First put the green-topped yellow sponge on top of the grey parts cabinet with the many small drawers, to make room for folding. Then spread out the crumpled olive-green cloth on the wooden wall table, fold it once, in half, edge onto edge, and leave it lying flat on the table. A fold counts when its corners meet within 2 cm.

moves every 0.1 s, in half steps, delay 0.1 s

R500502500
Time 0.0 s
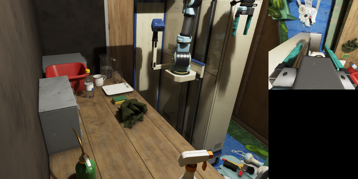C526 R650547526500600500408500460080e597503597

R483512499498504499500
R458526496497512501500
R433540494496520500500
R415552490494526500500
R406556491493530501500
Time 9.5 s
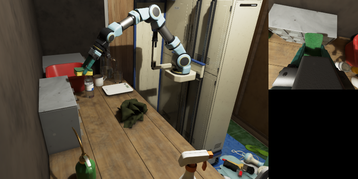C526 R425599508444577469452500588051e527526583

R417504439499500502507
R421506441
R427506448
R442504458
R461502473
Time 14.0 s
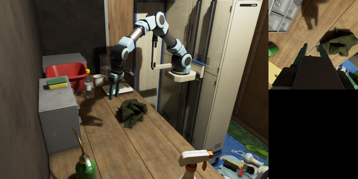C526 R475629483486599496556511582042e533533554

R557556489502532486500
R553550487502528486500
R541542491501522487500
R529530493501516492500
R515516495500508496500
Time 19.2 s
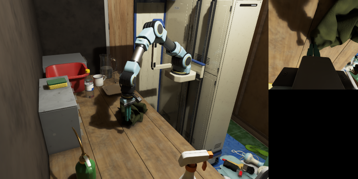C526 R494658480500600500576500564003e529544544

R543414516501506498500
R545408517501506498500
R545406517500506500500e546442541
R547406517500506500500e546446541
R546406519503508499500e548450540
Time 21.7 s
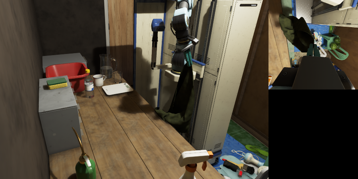C526 R581589508538591517583458536003e582504581

R494604493508500482500
R492606492507500483500
R490604492507500483500
R490602492508500482500
R490602492507500483500e424556433
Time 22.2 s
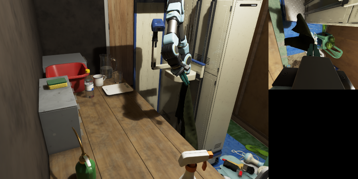C526 R580617506554581524574441532003e564512564

R490604492507500483500
R489602491507500483500
R487602490507500483500
R482590490503500488500
R473580487
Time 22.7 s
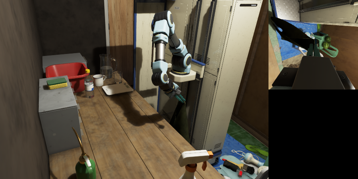C526 R577645504566569530563427527003e544531545

R465572485498500504500e467550471
R461564484497500507500
R456560480497502507500
R456558480497500507500
R461542484498500506500
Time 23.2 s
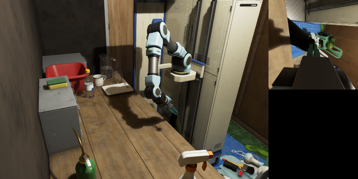C526 R567663500564571528565430528003e535545537

R465526485498500504500
R467512486
R468506484499500502500
R467502486
R469502487
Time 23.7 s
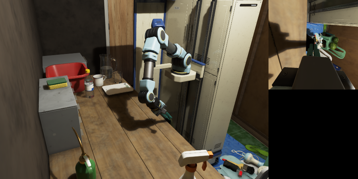C526 R557668495562573528567432529003e532552533

R469502487
R467502486e487518501
R467502486
R469502485
R469502485498500504500
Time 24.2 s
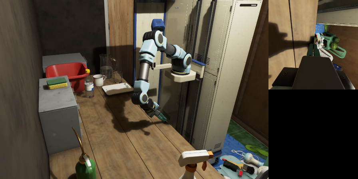C526 R548668492562573528567432529003e529556533

R465504485495500511500
R456504481490500518500
R447504476488500523500
R444504474488500528500
R443504476488500530500
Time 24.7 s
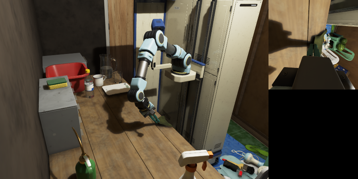C526 R536669486551583522576444533003e530555533

R452502480490500524500e508482506
R465502485492500518500e505488504
R480502492e504492502
hold
R500502500499500502500
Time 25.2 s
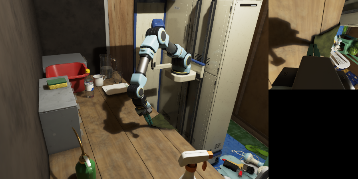C526 R527669482537591516584460537003e533552533

hold
hold
hold
hold
hold
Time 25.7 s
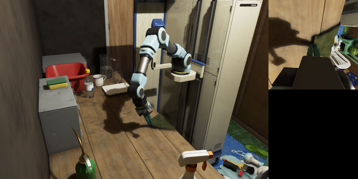C526 R527669482536592516584460537003e533551533

hold
hold
hold
hold
hold
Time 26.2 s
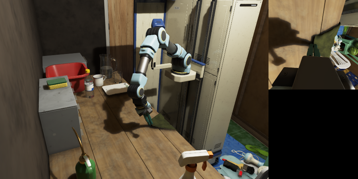C526 R527669482536592516584460537003e533551533

hold
hold
hold
hold
hold
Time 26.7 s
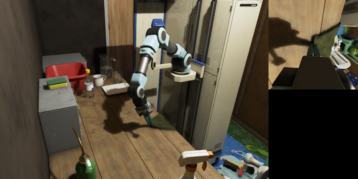C526 R527669482536592516584460537003e533551533

hold
hold
hold
hold
hold
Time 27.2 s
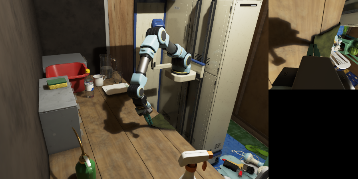C526 R527669482536592516584460537003e533551533

hold
hold
R525500508498510504500
R551498517497518507500
R564496523498522510500
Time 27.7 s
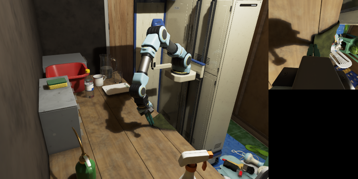C526 R530669483535592514587462533003e534549534

R566496523497524512500
R568496524497526512500
R564496523497526512500
R542498509496518514500
R518500494496512516500
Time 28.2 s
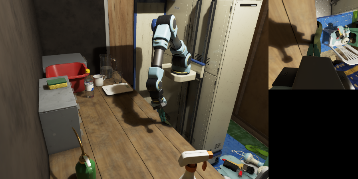C526 R548667489527596504595473513003e547535537

R488504482498506516500
R471508475499502517500
R462508471499500517500e516508483
R460506470498498514500
R462506471498494504500
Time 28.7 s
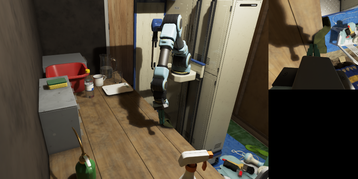C526 R542668483512599502599488510003e555534534

R463504469501488492500
R459504468504484486500
R459502468502482484500
R464502472502484484500
R471502477501488487500
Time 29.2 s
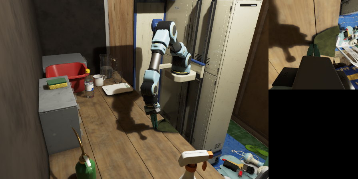C526 R532669475521598505595479522003e546543531

R484502487500494494500
hold
hold
R500502500
hold
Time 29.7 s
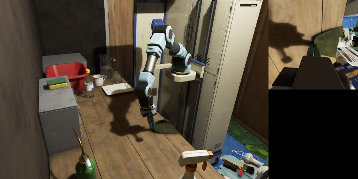C526 R529669472525597507593474526003e541548529

hold
hold
hold
hold
hold
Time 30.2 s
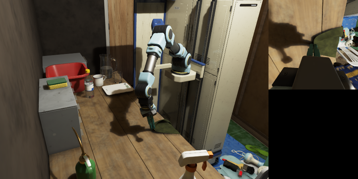C526 R529669472525597507593474526003e541548529

hold
hold
hold
hold
hold
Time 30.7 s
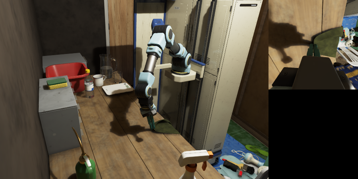C526 R529669472525597507593474526003e541548529

hold
hold
R518500508504496491500
R539500516508492482500e483512504
R555500523511488474500
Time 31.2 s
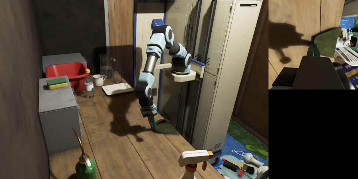C526 R532669473529595509591470527003e541548529

R563498524511488470500
R567498526511488468500
R566498528513486469500
R556498521512488472500
R541498515507492477500
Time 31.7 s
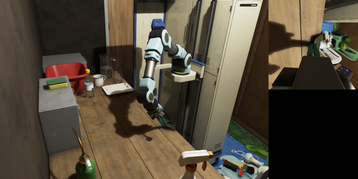C526 R549668480551582523576443533003e537554528

R509500499503498488500
R478504484500504500500
R464506478498508506500e488512502
R463504476497508507500e488510502
R461504475495506511500
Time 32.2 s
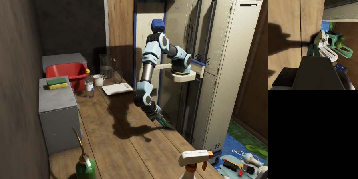C526 R547668477556580523573439531003e534559527

R459504474494502515500
R455504473492500518500
R452504469491500522500
R455504473492500520500
R464502478493500517500
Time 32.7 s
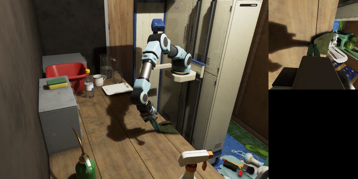C526 R535669470543589517582454533003e535559526

R479502489
R493502495498500504500
hold
hold
hold
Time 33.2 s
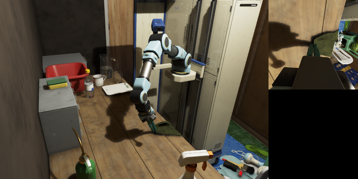C526 R531669468537591515585460534003e536559525

hold
hold
hold
hold
hold
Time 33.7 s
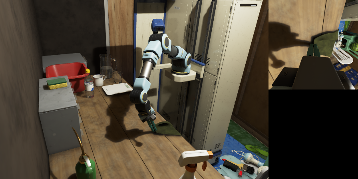C526 R531669468537591515585460534003e536559525

hold
hold
hold
hold
hold
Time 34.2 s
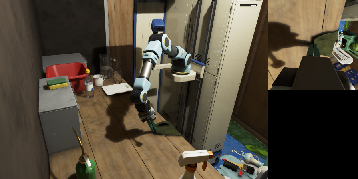C526 R531669468537591515585460534003e536559525

hold
hold
R502498505
R513488525
R524474547
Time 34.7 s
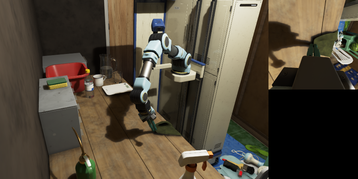C526 R531669469537591515585460534003e537558525

R534462569
R542456581501500498500e515420558
R548458577502502494500e512432555
R552466567505502489500e507452544
R553476550507502477500
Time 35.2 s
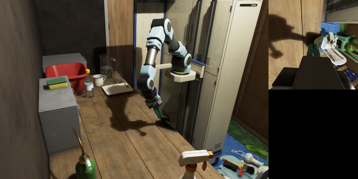C526 R542658487540590515584457533003e540540537

R551484539511504468500
R554488531513504464500
R554488527513504464500
R554488527513504464500
R554490527514504462500
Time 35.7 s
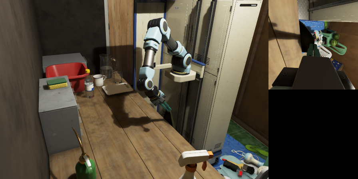C526 R557653497565573522569432525003e535540541

R554488527514506462500
R552490526513506464500e464534502
R543494522513504464500
R532500518511504468500
R512518507503506493500
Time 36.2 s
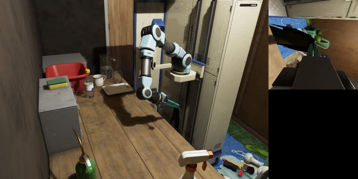C526 R570651503586544526543410513003e527550541

R492536499495506517500
R473552491491504531500
R462558486492504534500
R459554485491506533500
R459546483491504531500
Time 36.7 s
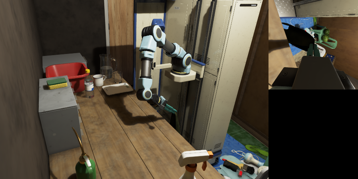C526 R565662502577561519559420514003e528550540

R463532485493502521500
R469520485498502510500e496506498
R471510486e489512500
R470504483499500502500
R470504483
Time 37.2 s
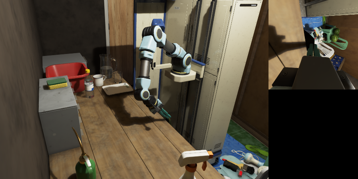C526 R556668497569571515569429515003e528550539

R471504481
R468502482
R468502482
R470502483
R470502483
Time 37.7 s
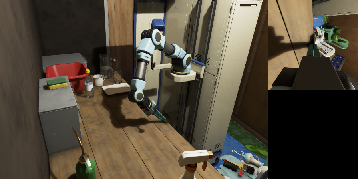C526 R547668493569571515569429515003e526554537

R468502482498498506500
R466502482497494512500
R457504478493492521500
R447506476491490527500
R444504474491488531500e520484493
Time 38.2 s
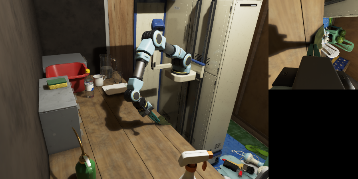C526 R537669487560579516576438521003e528556535

R444504474491488531500
R455502479492490525500
R469502485494494519500
R483502493
R494502498
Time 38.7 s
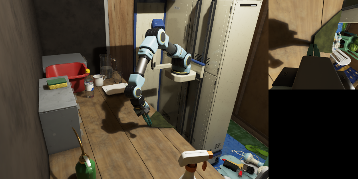C526 R525669482540591515585458531003e532553533

hold
hold
hold
hold
R500500500
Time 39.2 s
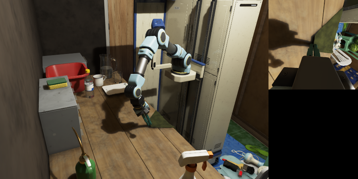C526 R525669482539591515585458531003e533553532

hold
hold
R500502500
hold
hold
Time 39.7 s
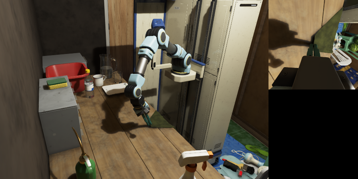C526 R525669482539591515585458531003e533553532

hold
hold
hold
hold
hold
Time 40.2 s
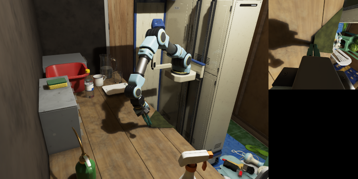C526 R525669482539591515585458531003e533553532

hold
hold
hold
hold
hold
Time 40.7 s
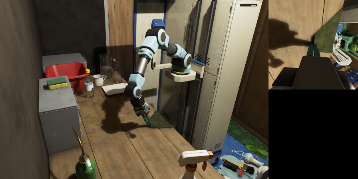C526 R525669482539591515585458531003e533553532

hold
hold
hold
hold
hold
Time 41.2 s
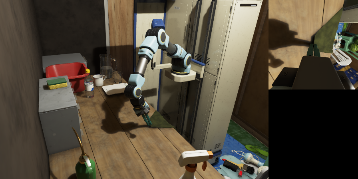C526 R525669482539591515585458531003e533553532

hold
R527500509502492496500
R553498518504486491500
R567496521508484486500
R570496525509482484500
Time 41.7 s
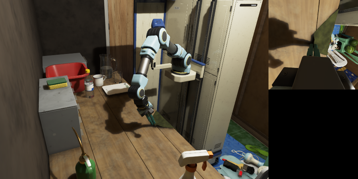C526 R533669484542589519581454536003e534552532

R572496526509482484500
R568496524508482486500e507500494
R545498517505486489500e500504496
R518500508503492493500
R490504498
